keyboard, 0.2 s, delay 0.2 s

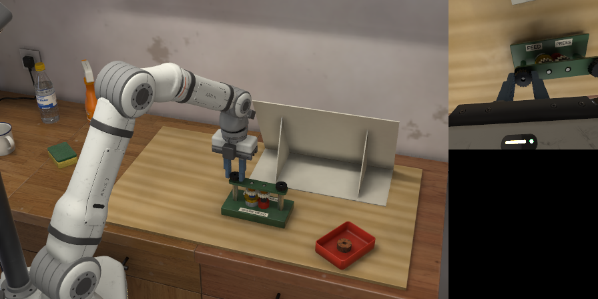R 6 954 1325, 0 100 0, 91 0 -40, 28. Base. Camera 1077, -1 55 83, 100 2 0

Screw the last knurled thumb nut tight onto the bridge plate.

> q5 z9
